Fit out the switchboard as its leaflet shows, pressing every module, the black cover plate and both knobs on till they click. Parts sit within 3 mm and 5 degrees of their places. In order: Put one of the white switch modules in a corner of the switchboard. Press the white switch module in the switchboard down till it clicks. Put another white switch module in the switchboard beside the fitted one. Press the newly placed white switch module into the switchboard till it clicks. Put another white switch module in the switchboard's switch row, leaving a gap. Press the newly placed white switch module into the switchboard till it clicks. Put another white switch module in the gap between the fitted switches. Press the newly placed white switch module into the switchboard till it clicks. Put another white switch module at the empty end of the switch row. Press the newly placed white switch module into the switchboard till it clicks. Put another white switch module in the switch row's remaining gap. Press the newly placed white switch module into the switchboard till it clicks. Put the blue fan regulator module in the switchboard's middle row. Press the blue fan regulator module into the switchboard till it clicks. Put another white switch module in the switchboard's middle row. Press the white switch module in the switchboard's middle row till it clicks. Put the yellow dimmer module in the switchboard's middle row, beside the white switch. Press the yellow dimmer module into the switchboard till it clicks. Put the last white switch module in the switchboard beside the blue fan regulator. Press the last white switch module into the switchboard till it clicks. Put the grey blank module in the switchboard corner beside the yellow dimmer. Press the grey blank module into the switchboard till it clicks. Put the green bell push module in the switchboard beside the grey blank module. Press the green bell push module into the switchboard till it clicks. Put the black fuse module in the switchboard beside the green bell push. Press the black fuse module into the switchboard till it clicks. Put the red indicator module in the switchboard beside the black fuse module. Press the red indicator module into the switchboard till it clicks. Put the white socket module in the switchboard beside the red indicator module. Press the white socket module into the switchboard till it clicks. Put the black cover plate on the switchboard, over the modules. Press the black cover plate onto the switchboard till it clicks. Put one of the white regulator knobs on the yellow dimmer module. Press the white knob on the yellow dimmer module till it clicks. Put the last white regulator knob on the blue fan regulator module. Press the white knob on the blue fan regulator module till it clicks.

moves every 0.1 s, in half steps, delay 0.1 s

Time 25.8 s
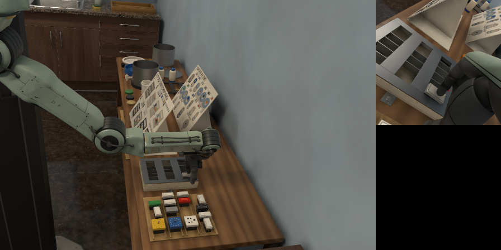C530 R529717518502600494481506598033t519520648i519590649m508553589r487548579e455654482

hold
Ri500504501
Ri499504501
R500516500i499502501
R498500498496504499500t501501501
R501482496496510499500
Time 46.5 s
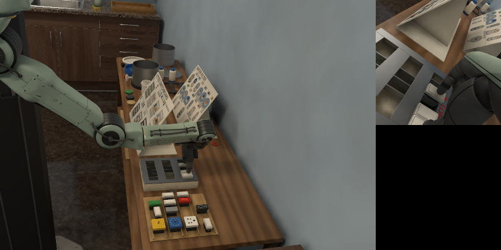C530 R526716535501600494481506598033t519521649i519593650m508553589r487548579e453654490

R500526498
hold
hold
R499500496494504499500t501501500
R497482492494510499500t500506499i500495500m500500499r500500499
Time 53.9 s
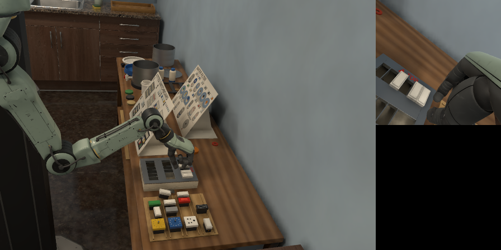C530 R517707521502600501598497522003t520542649i521575650m507553589r487548579e412682483

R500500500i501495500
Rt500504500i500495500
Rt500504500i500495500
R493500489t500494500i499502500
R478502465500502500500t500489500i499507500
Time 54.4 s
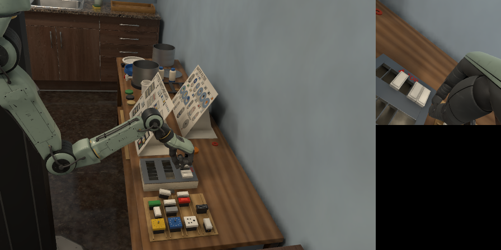C530 R517707521503600501598497522000t519549649i522567650m507553590r487548579e411682483

R463506443500504500500t500485500i498511500
R453512427500504500500t500487500i498512500
R453524429500504500500t500488500i498512500
R463538443t500488500i499512500
R477542463498502502500t500489500i499511500
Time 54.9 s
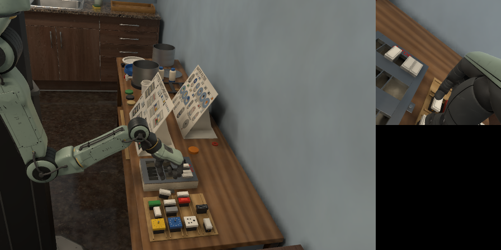C530 R506712505503600501598497518019t519530649i520583650m507553590r487548579e399686476

R489538480498502502500
R495526493
R498512498
R500502500
hold
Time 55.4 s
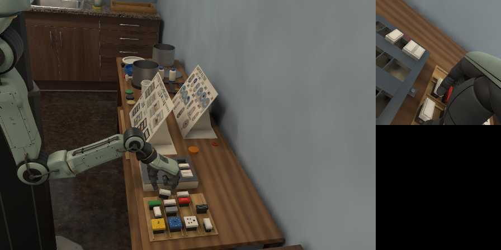C530 R504719501502600500598498518033t519521649i519592650m507553590r487548579e393687474

hold
R502484500t500501500i500499500
R504468501
R514470500
R530480502500498500500
R560492504500496500500
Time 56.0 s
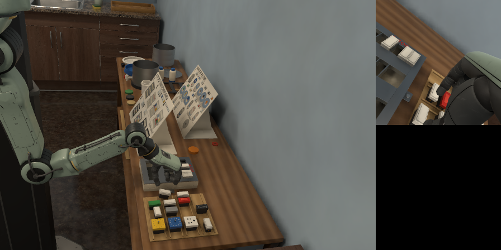C530 R506713501503600500598497518032t519521649i520591650m507553590r487548579e396686475

R582500503500496500500
R570512503500496500500
R544522502
R520526501500498498500
R504524501
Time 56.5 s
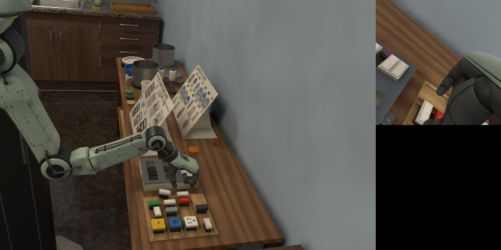C530 R523716502502600500598498521032t519522649i520591650m507553590r487548579e411683477

R500514500
hold
hold
hold
R500512498
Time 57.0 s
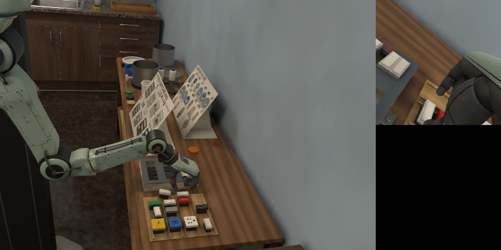C530 R523719502503600500598498521032t519522649i520591650m507553590r487548579e410683477

R500526498502498500500
R498528498
R498524500
R500520500
R500514500
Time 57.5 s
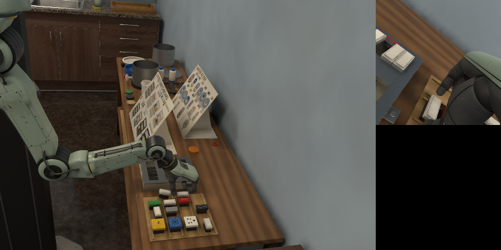C530 R523725502502600501597498522032t519522649i520591650m507553590r487548579e409683476

hold
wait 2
R500500500
Rt500502500i500497500
Rt500505500i500494500
Ri500494500
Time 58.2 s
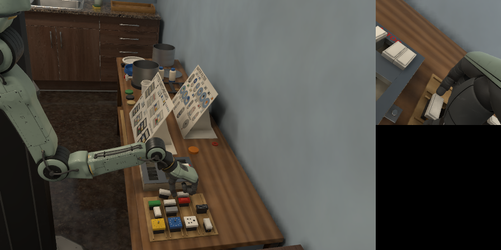C530 R523726502502600501597497522031t519522649i520591650m507553590r487548579e409683476

Rt500505500i500493500
Rt500501500i500497500
Rt501507499i501491498m500500499r500500499
Rt501515497i502484496m501500496r500500496
Rt502520495i503480494
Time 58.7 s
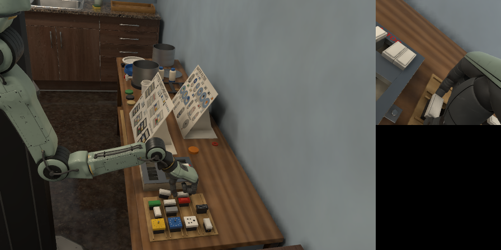C530 R523726502502600501597497522025t519525649i520585650m508552589r487548579e409683476

R500494500i503481495m500500496r500500496
R500470500t502521495i503481495m500500496r500500497
R500444502m500500496r500500497
R501436508m500500496r500501497
R502440518t501520496m500500496r500501497
